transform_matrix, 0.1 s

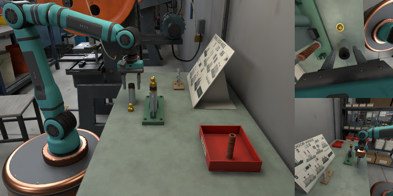R 491 -118 93, 0 0 -100, -100 2 0, 55. Camera 609 -1116 498, -4 91 -42, 100 4 -2
matrix: -0.017 -1.000 0.002 0.491 -1.000 0.017 0.002 -0.118 -0.002 -0.002 -1.000 0.093; gripper: 0.055

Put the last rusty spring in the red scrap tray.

matrix: -0.017 -1.000 0.002 0.512 -1.000 0.017 0.002 -0.123 -0.002 -0.002 -1.000 0.149
